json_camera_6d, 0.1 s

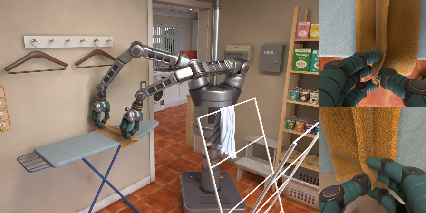R -525 161 2231, -10 93 34, -71 18 -68, 0, tips 0 -7 230, 37 -1 230, 0 21 236, -37 -5 230. L -254 228 1966, -32 90 28, 69 2 72, 0, tips 0 14 231, 37 5 231, 0 -13 236, -37 3 230. Camera 1646, -1 -97 -25
{"right": {"position": [-0.525, 0.161, 2.231], "rotation": [0.698, 0.314, -0.644, -0.709, 0.175, -0.683], "gripper": 0.000, "thumb": [0.000, -0.007, 0.230], "index": [0.037, -0.001, 0.230], "middle": [0.000, 0.021, 0.236], "ring": [-0.037, -0.005, 0.230]}, "left": {"position": [-0.254, 0.228, 1.966], "rotation": [-0.645, -0.426, 0.634, 0.692, 0.025, 0.721], "gripper": 0.000, "thumb": [0.000, 0.014, 0.231], "index": [0.037, 0.005, 0.231], "middle": [0.000, -0.013, 0.236], "ring": [-0.037, 0.003, 0.230]}}

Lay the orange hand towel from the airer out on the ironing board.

{"right": {"position": [-0.527, 0.161, 2.229], "rotation": [0.698, 0.315, -0.643, -0.709, 0.175, -0.683], "gripper": 0.007, "thumb": [0.000, -0.020, 0.230], "index": [0.037, 0.022, 0.234], "middle": [0.000, 0.024, 0.234], "ring": [-0.037, 0.017, 0.233]}, "left": {"position": [-0.256, 0.228, 1.963], "rotation": [-0.645, -0.426, 0.634, 0.692, 0.025, 0.721], "gripper": 0.006, "thumb": [0.000, 0.023, 0.229], "index": [0.037, -0.016, 0.234], "middle": [0.000, -0.020, 0.234], "ring": [-0.037, -0.017, 0.233]}}
